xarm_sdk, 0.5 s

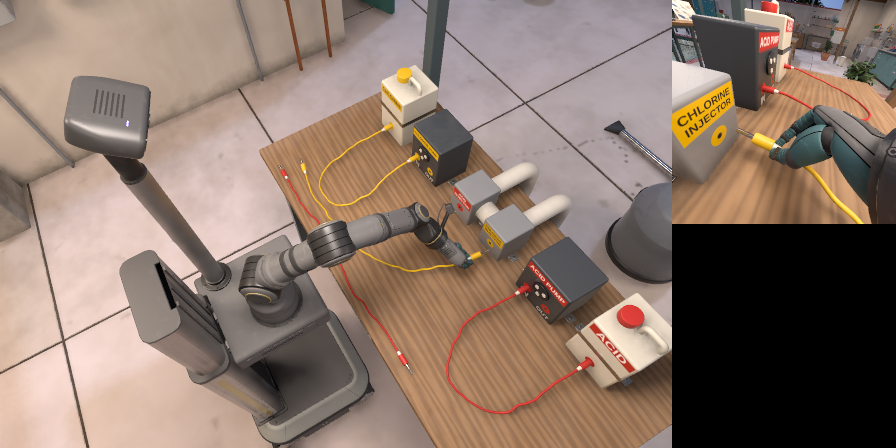R 581 -167 910, 58 -7 -81, -12 -99 0, 0, tips 14 32 104, 14 49 105, 5 37 55. Base. Camera 91 -540 2106, 17 48 -86, 87 -48 -10
arm.set_servo_cartesian([580.6, -167.5, 910.5, 179.8, -35.7, -7.1])
arm.set_gripper_position(0)
arm.move_thumb(13.6, 31.8, 104.4)
arm.move_index(13.8, 48.9, 105.5)
arm.move_middle(5.4, 37.5, 55.3)
base.move(0.0, 0.0, 0.0)

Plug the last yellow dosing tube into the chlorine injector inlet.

arm.set_servo_cartesian([589.6, -150.6, 910.7, 179.8, -35.7, -7.0])
arm.move_thumb(13.5, 38.1, 102.5)
arm.move_index(14.7, 42.9, 103.5)
arm.move_middle(5.4, 37.5, 55.5)
base.move(0.0, 0.1, 0.0)
